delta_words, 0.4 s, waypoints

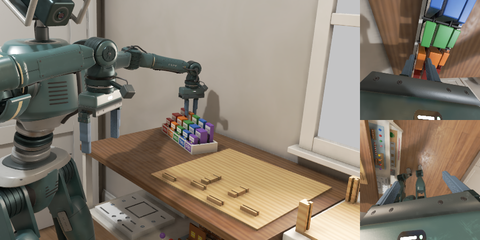R -171 344 943, 0 100 0, -39 0 -92, 110. L 73 535 1883, 0 100 0, -91 0 -42, 29. Base. Camera 647, 1 29 96, 100 -4 0

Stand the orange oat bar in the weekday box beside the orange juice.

R right 0 L left 16 up 63 near 14 tipaway 0 open 40 B500500500
